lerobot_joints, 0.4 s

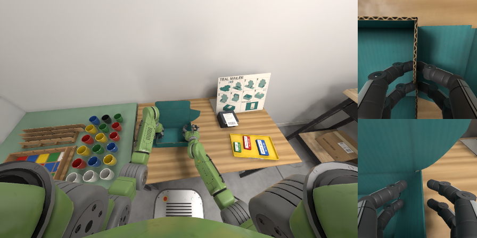R joints -23 -38 53 68 135 35 -55, 548 -79 65, 86 5 -50, 5 -100 -1, 32, tips 19 -24 147, 18 24 147, -18 25 147, -18 -32 149. L joints -6 -2 35 69 135 127 53, 504 152 39, 1 0 -100, -3 100 0, 0, tips 19 3 143, 18 -11 146, -18 -7 143, -18 6 143. Torso joints 762. Base. Head 0 54. Camera 103 0 799, 58 0 -81, 0 -100 0
{"right_j1.pos": -23.1, "right_j2.pos": -38.3, "right_j3.pos": 53.5, "right_j4.pos": 68.0, "right_j5.pos": 134.8, "right_j6.pos": 34.8, "right_j7.pos": -55.1, "right_grip.pos": 25, "right_thumb_x.pos": 18.5, "right_thumb_y.pos": -24.1, "right_thumb_z.pos": 146.7, "right_index_x.pos": 18.4, "right_index_y.pos": 23.7, "right_index_z.pos": 146.9, "right_middle_x.pos": -18.4, "right_middle_y.pos": 24.5, "right_middle_z.pos": 146.9, "right_ring_x.pos": -18.4, "right_ring_y.pos": -32.4, "right_ring_z.pos": 148.8, "left_j1.pos": -6.1, "left_j2.pos": -1.5, "left_j3.pos": 34.8, "left_j4.pos": 69.1, "left_j5.pos": 134.9, "left_j6.pos": 127.2, "left_j7.pos": 52.5, "left_grip.pos": 0, "left_thumb_x.pos": 19.3, "left_thumb_y.pos": 2.9, "left_thumb_z.pos": 142.9, "left_index_x.pos": 18.4, "left_index_y.pos": -10.9, "left_index_z.pos": 146.2, "left_middle_x.pos": -18.4, "left_middle_y.pos": -7.2, "left_middle_z.pos": 143.4, "left_ring_x.pos": -18.4, "left_ring_y.pos": 6.2, "left_ring_z.pos": 142.9, "t1.pos": 762.5, "forward.pos": 0.0, "left.pos": 0.0, "turn_left.pos": 0.0, "pan.pos": 0.1, "tilt.pos": 54.4}

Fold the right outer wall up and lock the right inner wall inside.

{"right_j1.pos": -20.3, "right_j2.pos": -36.1, "right_j3.pos": 58.8, "right_j4.pos": 61.5, "right_j5.pos": 145.2, "right_j6.pos": 41.5, "right_j7.pos": -69.8, "right_grip.pos": 25, "right_thumb_x.pos": 18.5, "right_thumb_y.pos": -24.3, "right_thumb_z.pos": 146.8, "right_index_x.pos": 18.4, "right_index_y.pos": 24.2, "right_index_z.pos": 147.1, "right_middle_x.pos": -18.4, "right_middle_y.pos": 24.7, "right_middle_z.pos": 146.9, "right_ring_x.pos": -18.4, "right_ring_y.pos": -22.2, "right_ring_z.pos": 145.6, "left_j1.pos": -6.0, "left_j2.pos": -0.9, "left_j3.pos": 33.9, "left_j4.pos": 68.2, "left_j5.pos": 135.4, "left_j6.pos": 126.4, "left_j7.pos": 52.9, "left_grip.pos": 0, "left_thumb_x.pos": 19.7, "left_thumb_y.pos": -6.4, "left_thumb_z.pos": 137.9, "left_index_x.pos": 17.4, "left_index_y.pos": 1.1, "left_index_z.pos": 142.0, "left_middle_x.pos": -18.4, "left_middle_y.pos": 8.1, "left_middle_z.pos": 136.3, "left_ring_x.pos": -18.4, "left_ring_y.pos": -9.0, "left_ring_z.pos": 135.8, "t1.pos": 762.0, "forward.pos": -0.1, "left.pos": 0.0, "turn_left.pos": 0.0, "pan.pos": 0.1, "tilt.pos": 54.4}
